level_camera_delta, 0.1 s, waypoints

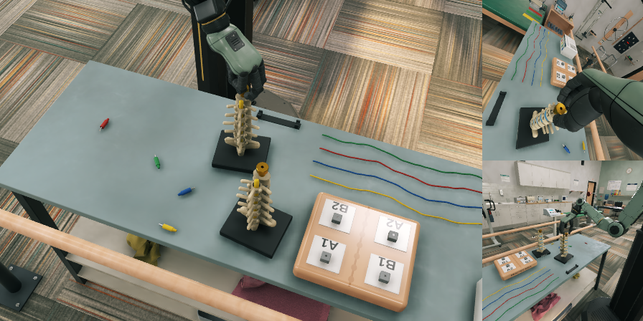R 11 829 837, -1 100 0, 72 1 -69, 31, tips 19 31 149, 30 81 150, 8 81 149, -13 48 80. Base. Camera 1097, 0 81 59, 100 -1 0

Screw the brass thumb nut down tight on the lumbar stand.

R500500499501462499499t500500500i500500500m500499500r500500500 B500500500
